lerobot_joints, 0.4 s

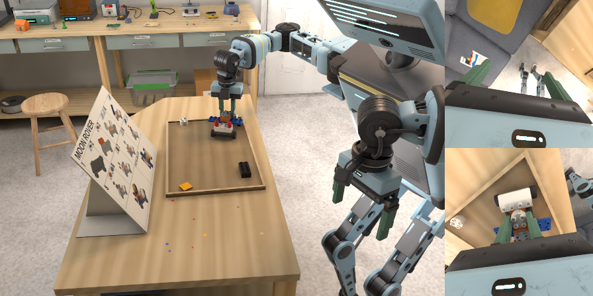R joints 111 98 -86 115 -90 86 -32, 351 -524 897, 0 0 -100, -75 66 0, 30. L joints -16 134 56 99 120 -88 43, 497 283 1080, 0 0 -100, 0 -100 0, 110. Torso joints 388. Camera 1013 703 1628, -39 -75 -54, -88 47 -2
{"right_j1.pos": 110.7, "right_j2.pos": 98.5, "right_j3.pos": -85.7, "right_j4.pos": 115.3, "right_j5.pos": -90.2, "right_j6.pos": 86.3, "right_j7.pos": -31.5, "right_grip.pos": 28, "left_j1.pos": -16.1, "left_j2.pos": 134.1, "left_j3.pos": 56.2, "left_j4.pos": 98.7, "left_j5.pos": 119.8, "left_j6.pos": -87.7, "left_j7.pos": 43.0, "left_grip.pos": 100, "t1.pos": 387.8}

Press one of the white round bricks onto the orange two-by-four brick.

{"right_j1.pos": 110.6, "right_j2.pos": 98.4, "right_j3.pos": -85.7, "right_j4.pos": 115.3, "right_j5.pos": -90.2, "right_j6.pos": 86.4, "right_j7.pos": -31.5, "right_grip.pos": 20, "left_j1.pos": -16.1, "left_j2.pos": 134.1, "left_j3.pos": 56.2, "left_j4.pos": 98.7, "left_j5.pos": 119.8, "left_j6.pos": -87.7, "left_j7.pos": 43.0, "left_grip.pos": 100, "t1.pos": 388.0}
